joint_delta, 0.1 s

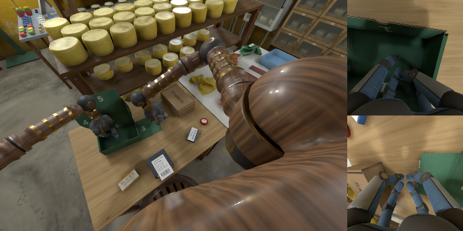R joints 36 85 -120 112 70 -88 44, 549 -228 46, -3 -40 -92, 78 56 -27, 15, tips 0 -18 179, 18 0 179, 0 17 179, -18 0 179. L joints 36 71 -103 94 81 -88 18, 595 129 36, -25 4 -97, -70 68 21, 0, tips 0 -24 161, 32 -5 189, -3 -29 188, -36 -2 188. Torso joints 373. Base. Camera 94 -39 814, 46 -29 -84, -53 -85 0

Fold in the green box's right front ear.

R499500501499501499499501t500500501i500500500m500500500r500500500 L499490500473519497473500t500499499i500500500m505500500r488494503 T499 B500500500
